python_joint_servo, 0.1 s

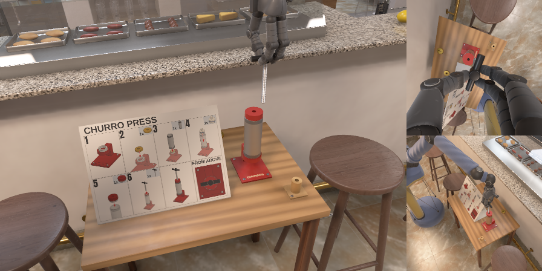R joints -22 140 -71 67 24 67 -60, 379 -1100 432, 0 0 -100, -99 -14 0, 13, tips 0 -20 176, 15 20 178, -15 11 178. Torso joints 638. Base. Camera -351 -673 758, 78 -25 -57, -34 -94 -5
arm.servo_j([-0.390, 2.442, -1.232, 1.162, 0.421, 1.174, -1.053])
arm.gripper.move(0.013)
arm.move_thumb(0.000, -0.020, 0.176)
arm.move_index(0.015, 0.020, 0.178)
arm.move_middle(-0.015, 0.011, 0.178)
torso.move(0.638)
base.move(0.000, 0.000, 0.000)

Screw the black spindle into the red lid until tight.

arm.servo_j([-0.410, 2.449, -1.197, 1.179, 0.413, 1.157, -1.037])
arm.gripper.move(0.000)
arm.move_thumb(0.000, -0.009, 0.172)
arm.move_index(0.015, 0.011, 0.175)
arm.move_middle(-0.015, 0.004, 0.175)
base.move(0.000, 0.000, 0.001)
